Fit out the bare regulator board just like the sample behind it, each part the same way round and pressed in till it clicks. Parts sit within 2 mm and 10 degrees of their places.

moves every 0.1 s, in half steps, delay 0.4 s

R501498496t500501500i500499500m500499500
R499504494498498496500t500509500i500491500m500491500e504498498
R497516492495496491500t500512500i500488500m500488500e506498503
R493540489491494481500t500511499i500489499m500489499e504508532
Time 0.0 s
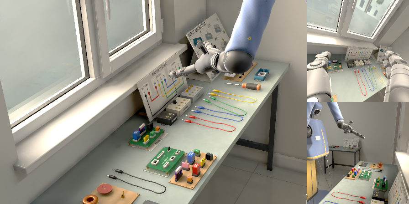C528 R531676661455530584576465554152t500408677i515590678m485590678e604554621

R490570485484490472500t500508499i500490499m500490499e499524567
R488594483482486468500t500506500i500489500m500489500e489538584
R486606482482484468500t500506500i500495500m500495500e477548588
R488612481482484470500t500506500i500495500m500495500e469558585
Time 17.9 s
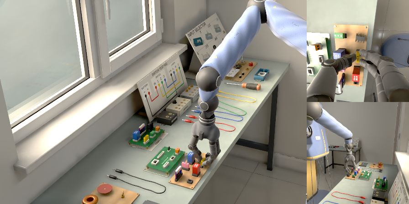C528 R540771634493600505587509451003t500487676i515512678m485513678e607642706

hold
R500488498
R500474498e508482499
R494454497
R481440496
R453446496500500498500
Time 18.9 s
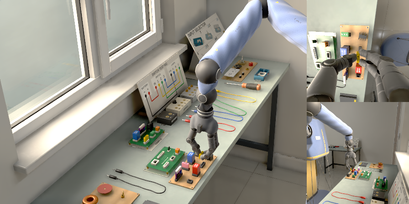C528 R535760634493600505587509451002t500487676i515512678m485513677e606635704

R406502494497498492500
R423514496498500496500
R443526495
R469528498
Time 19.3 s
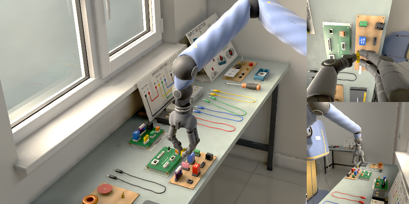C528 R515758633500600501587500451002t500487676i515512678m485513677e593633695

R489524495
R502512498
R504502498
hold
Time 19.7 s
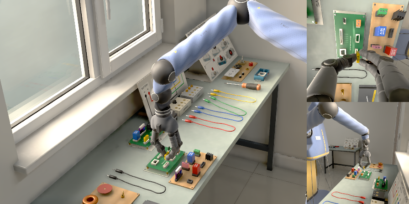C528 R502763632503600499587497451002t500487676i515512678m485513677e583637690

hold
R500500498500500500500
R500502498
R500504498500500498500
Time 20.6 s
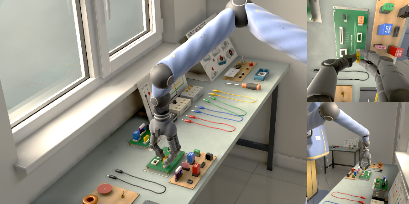C528 R502766632503600499587497451002t500487676i515512678m485513677e582640690

hold
hold
R502504498
R504498498
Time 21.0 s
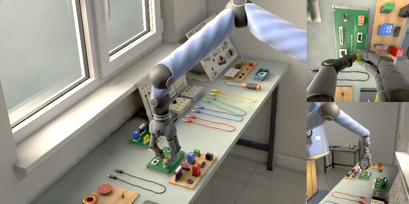C528 R502766632503600499587497451002t500488675i515512678m485513677e582639689

R502492498
R502488498
R502488498
hold
hold
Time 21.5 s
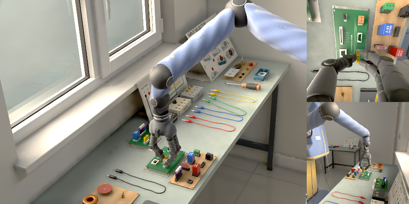C528 R502766632503600499587497451002t500488676i515512678m485513677e582639689

hold
R502500498498502496500
R502502498495504495500
R500504498
R500508498
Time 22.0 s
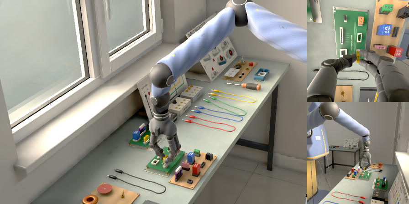C528 R502765632503600499587497451002t500488676i515512678m485513677e582638690

R501510496
R502508498
R500506498
hold
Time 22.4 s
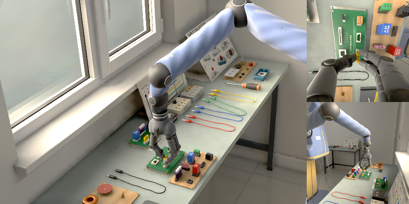C528 R502766632505600497586494450002t500488676i515512678m485513677e582640690

Rt500526486m500477489
hold
R502502498
R502506498
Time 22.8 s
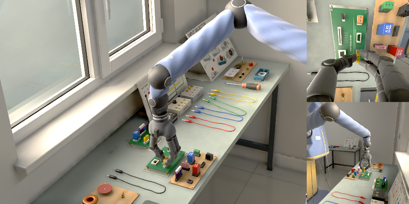C528 R502767632505600497586494450002t500488675i515512678m485513677e582641690

R502510498
R502514498
R502516498
hold
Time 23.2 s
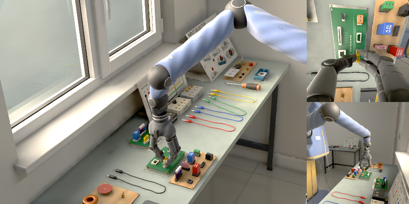C528 R502767632505600497586494450002t500488675i515512678m485513677e582641690

R500510498
hold
hold
R502504498t500514494i500488495m500488495
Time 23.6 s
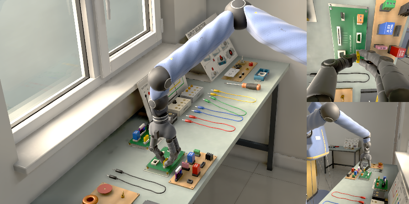C528 R502769632505600497586494450002t500488675i515512678m485513677e581642690

R502500498t500501500i500499500m500499500
Rt500499500i500501500m500501500
R502496498t500497500i500502500m500502500
R502488498t500497500i500503500m500503500
R502476498t500492500i500509500m500508500
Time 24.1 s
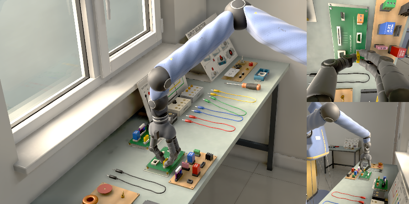C528 R502769632506600497586494450003t500487676i515512678m485513677e581642690

R506456499t500489500i500511500m500510500
R517442504i500508500e523464507
R544448512
R569464519500498500500
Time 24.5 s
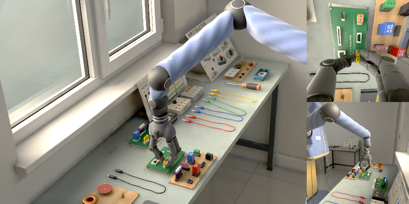C528 R502767632505600497586494450010t500483676i515516678m485516678e582640690

R584482527i500501500
R586494527500496498500
R576510523
R559520517
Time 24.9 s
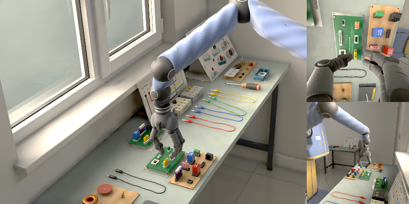C528 R508758634505600497586494450029t500473676i515525678m485525678e591634694

R534524510
R514520502e505514507
R502512498e496506501
Re498502500
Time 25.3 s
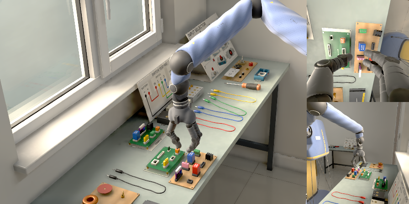C528 R524758640505600497587494452030t500473676i515526678m485526678e603635703

hold
hold
hold
hold
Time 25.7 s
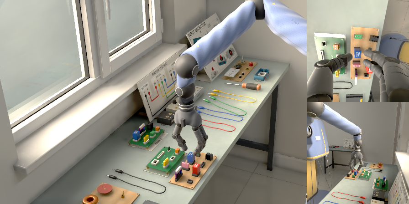C528 R527762641506600497587494452030t500473676i515526678m485526678e603636703

R499496496
hold
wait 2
R502504498500498502500
R502512498
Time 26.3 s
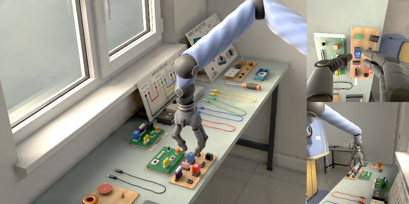C528 R527762641506600497587494452030t500473676i515526678m485526678e603636703

R502522498
R500526498
R499524496
R501516496
R502508498
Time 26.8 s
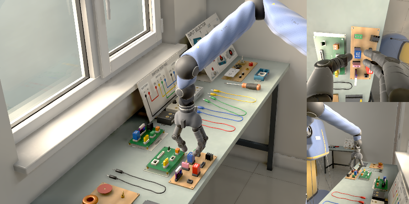C528 R527764641505600497588494452030t500473676i515526678m485526678e603638703

hold
hold
hold
Rt500504500i500495500m500496500
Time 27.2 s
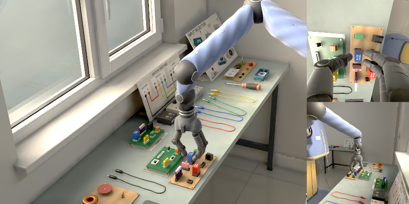C528 R527769641505600497588494452030t500473676i515526678m485526678e602641704

hold
Ri500495500m500496500
Rt500504501i500495500m500496501
Ri500495500m500496501
Rt500504500i500499500m500495500
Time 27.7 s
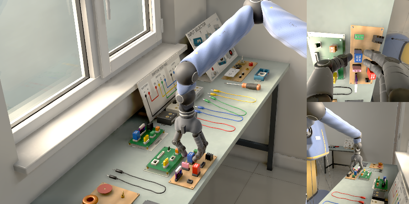C528 R527769641505600497588494452026t500475676i515523678m485524678e602641704

Rt500505498i500495498m500495498
Rt500517493i500486495m500487495
Rt500527487i500478491m500479491
Rt500530485i500476490m500477490
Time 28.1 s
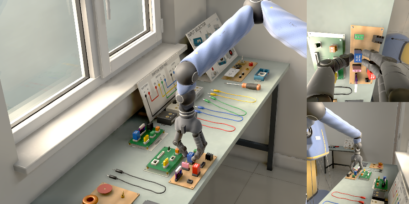C528 R527769641505600497588494452019t500478677i515520679m485520679e602641704

Ri500476489m500476489
Rm500476490
hold
Ri500476490
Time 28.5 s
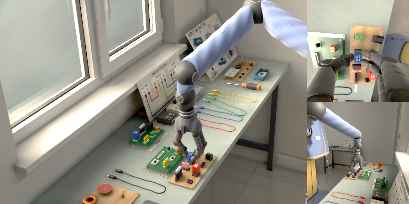C528 R527769641505600497588494452016t500481676i515518678m485519678e602641704

hold
R502494498
R502490498
R500482498
R500474498
R498466496502506500500
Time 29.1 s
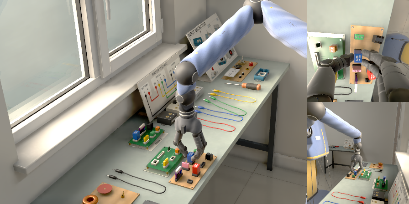C528 R527769641505600497588494452015t500481676i515518678m485519678e602641704

R494460497502516500500e503478496
R485460496504538499500
R475466495504566499500
R467476494506586501500e485508494
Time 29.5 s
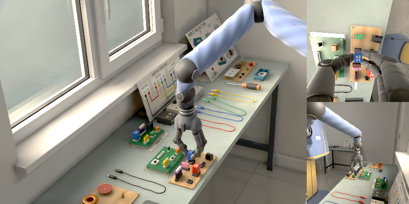C528 R527765641505600497588494452015t500481676i515518678m485519678e603639704

R463484495506596501500e481510492
R461486495506600501500e479514493
R461488495504600503500e479518493
R463492493504600503500e479520493
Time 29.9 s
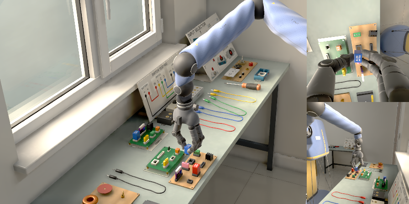C528 R523758640504600498566496425015t500481676i515518678m485519678e602636702

R461496493504600503500e477522493
R461498495502600504500e477520491
R461496495502598504500
R461498493502600504500
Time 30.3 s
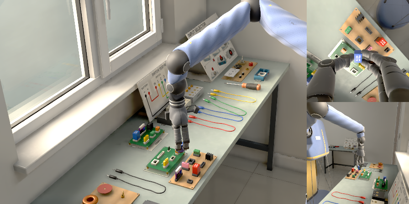C528 R515756640501600499500499400015t500481676i515518678m485519678e597639700

R461500493503600506500
R461500495501600506500e479524491
R461504493501602506500e479524491
R459504493501602508500e476518487
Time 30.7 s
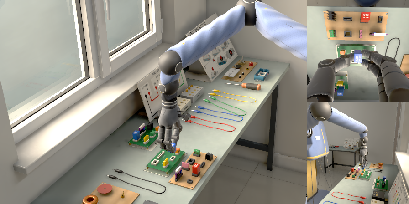C528 R507756639500600501433500426015t500481676i515518678m485519678e591643698

R463510493499598506500e475488479
R467516494499588506500e477468475
R475520495499564506500e482486482
R486522498501538504500
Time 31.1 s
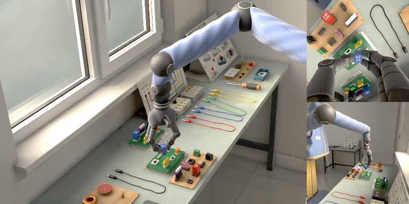C528 R498757638497600502401497490015t500481676i515518678m485519678e586647695

R496518499500518502500
R500512498
hold
hold
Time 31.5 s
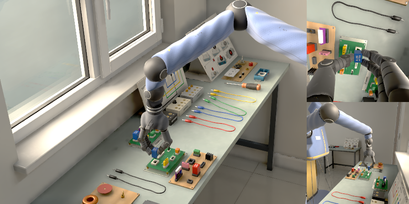C528 R491761638495600504410494544015t500481676i515518678m485519678e582644691

hold
hold
R504498499498502500500
R506498499498504500500
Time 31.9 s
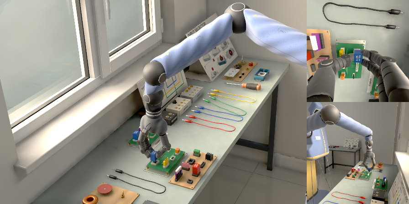C528 R491764638495600504413494548015t500481676i515518678m485519678e581645691

R506500499
R501502496
R501504496
R499504496
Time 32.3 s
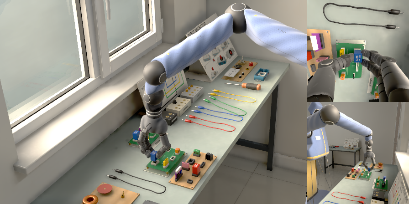C528 R491764638495600503413494550015t500481676i515518678m485519678e582646692

R502506498
R502508498
R502510498
R502512498
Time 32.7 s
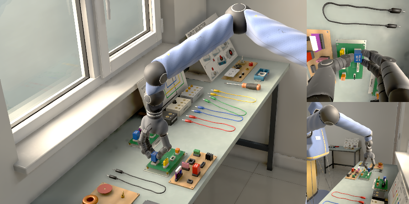C528 R492765638495600503413494550015t500481676i515518678m485519678e582647692

R502516498
R502516498
R502514498
hold
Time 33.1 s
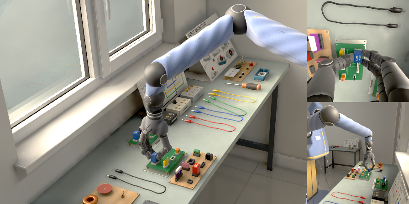C528 R492766638495600503413494550015t500481676i515518678m485519678e582648692

hold
R501504496t500515494i500487496m500488496
R502500498t500499500i500499500m500499500
R502498498t500499500i500501500m500501500
R501496496t500498500i500503500m500503500
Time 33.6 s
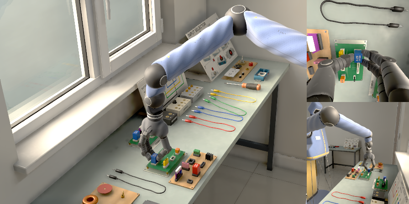C528 R492767638495600503413494550015t500481676i515519678m485519678e582648692

R501488496t500498500i500503500m500503500
R502476498
R508458499e510476503
R518446502500496500500t500499500i500501500m500501500e518446500
R544454512500480500500t500499500i500501500e540434511
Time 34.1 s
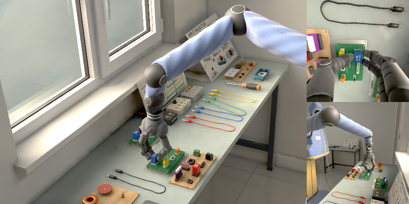C528 R492766638495600503413494550022t500478676i515522678m485522678e582648692

R572472523500462498500e560454531
R587488531500438498500t500499501e574478545
R587494531498420498500i500501500e579488546
R589498531498410496500e580490544
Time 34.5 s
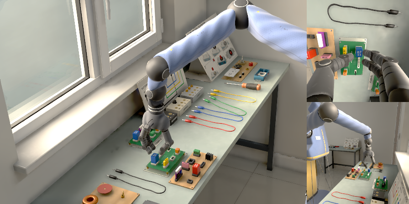C528 R496757639494600503411494545024t500476676i515523678m485523678e587638693

R588500529500408498500t500499500e580498542
R584504527500410500500e580514544
R582512526498412500500e578518540
R570524523498414500500
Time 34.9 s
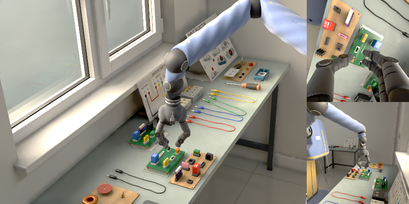C528 R514756646495600499400495493026t500475677i515524678m485523678e603633702

R555532517498418500500
R533532508500436500500
R515524504500458500500e507510505
R504512499500478500500
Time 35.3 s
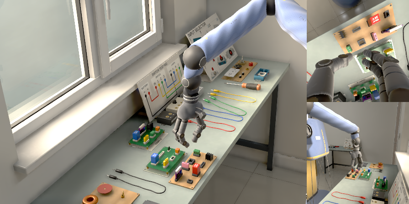C528 R531759652495600496425493434027t500474677i515524678m485523678e620635710

hold
R502498498
hold
hold
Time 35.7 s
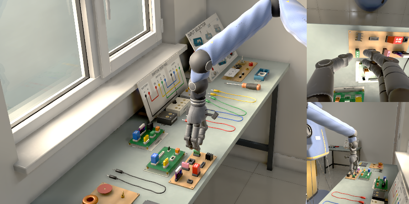C528 R535765653497600494452493413027t500474677i515524678m485523678e622637712

hold
R498504498500498500500t500503499i500498499m500498499
R496512501500496502500t500508497i500494498m500494498
R498522500t500504499i500497499m500497499
R500526500500498500500t500507498i500494499m500494499
R502522498t500497502i500501501m500502501
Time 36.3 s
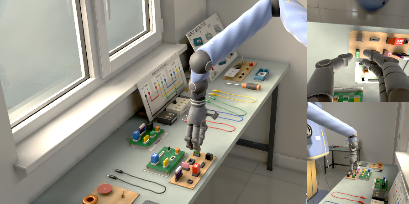C528 R535765653497600494452493413027t500475677i515524678m485523678e622638712

R500516498i500502501
R501508496
hold
hold
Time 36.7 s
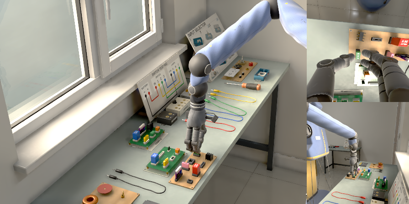C528 R534770654496600493454493412014t500482675i515519677m485518677e621641712

hold
Rt500506500i500496500m500496500
hold
Rt500506500i500495500m500495500
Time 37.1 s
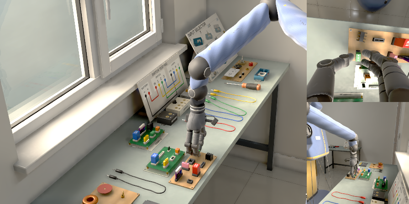C528 R535772654496600494454493412021t500477677i515521678m485521678e621642712

Rt500506500i500495500m500495500
Rt500501500i500495500m500495500
Rt500506497i500496498m500496498
Rt500517492i500488495m500488495
Rt500528485i500481491m500481491
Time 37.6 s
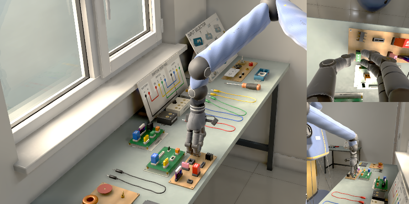C528 R535772654496600494454493412012t500483677i515517678m485517678e621642712

Rt500530484i500478490m500478490
hold
hold
R500490498
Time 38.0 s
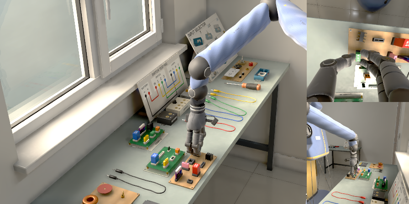C528 R535772654496600494454493412008t500485676i515515678m485515678e621642712

R500482498
R500468498e508482499
R498456496500494500500
R483448492502474500500
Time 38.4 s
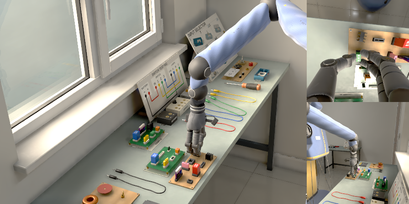C528 R535772654496600494454493412007t500486676i515515678m485515678e621642712

R468452486504450499500
R453466480504424501500e447464466
R445480477504408501500e436464460
R445490477504400499500e428470455
